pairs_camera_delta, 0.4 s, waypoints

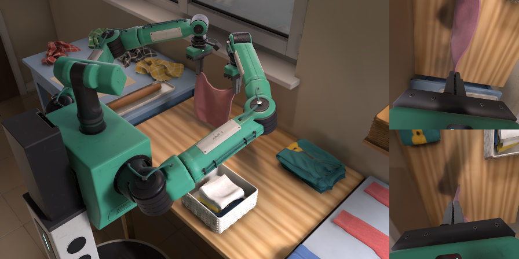R 169 -160 1532, 0 78 62, -73 43 -54, 3. L 20 -255 1645, 0 78 62, -74 42 -53, 3. Base. Camera 1114, 0 -78 -62

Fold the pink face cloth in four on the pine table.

R: position x=+1 y=+11 z=+6 rotation rx=+0.0 ry=-0.1 rz=+0.0 grip=-2 | L: position x=-2 y=+9 z=+8 rotation rx=-0.1 ry=+0.0 rz=+0.1 grip=-3
